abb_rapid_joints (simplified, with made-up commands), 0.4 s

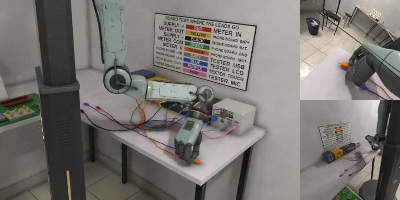R joints 14 -3 87 -29 -107 135, 329 -181 4, 5 -8 -100, -87 -48 0, 0, tips 23 43 128, 27 62 131, 8 52 83, -13 49 74. Torso joints 801. Base. Camera -195 -1003 643, 36 85 -38, 93 -38 3
MoveAbsJ [14.4,-3.5,87.1,-29.2,-107.2,135.5], v10, fine, tool0;
g_MoveTo 0.0;
Set_thumb [22.5,43.3,128.3];
Set_index [26.7,62.0,130.5];
Set_middle [8.3,51.8,83.2];
Set_ring [-13.3,48.7,74.0];
Set_torso [800.6];
Set_base [0.0,0.0,0.0];

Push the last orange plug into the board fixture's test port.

MoveAbsJ [6.7,-8.6,100.0,-33.0,-110.0,128.0], v150, fine, tool0;
Set_thumb [22.5,47.3,127.2];
Set_index [25.8,58.0,128.5];
Set_middle [8.3,52.7,80.3];
Set_ring [-13.3,49.8,71.6];
